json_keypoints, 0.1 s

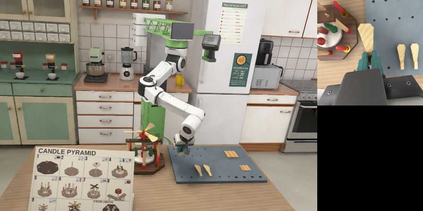R 780 -113 155, -49 5 -87, 9 100 0, 11. Base. Camera 1811 -602 834, -88 30 -36, 30 95 6
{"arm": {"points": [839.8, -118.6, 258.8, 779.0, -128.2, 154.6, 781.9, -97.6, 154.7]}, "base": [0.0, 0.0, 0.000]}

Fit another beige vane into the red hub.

{"arm": {"points": [807.7, -145.1, 287.4, 747.9, -153.6, 183.3, 748.3, -133.6, 183.3]}, "base": [0.2, -0.1, 0.000]}
